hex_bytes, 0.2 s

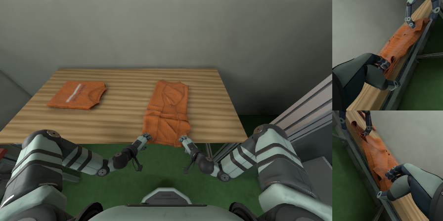R 98 686 278, -16 92 36, -37 -39 84, 49, tips 12 9 104, 18 70 105, 4 70 105, -11 70 102. L -108 686 293, 24 90 37, -46 44 -78, 48, tips 12 -9 104, 18 -70 106, 3 -70 105, -11 -70 102. Base. Head 0 52. Camera 689, 0 79 61, 100 0 0

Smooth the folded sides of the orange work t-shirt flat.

7E982D81580080080066080080080080080080080080080080080080080080080080080080067A800800800800800800800800800800800800800800800800800
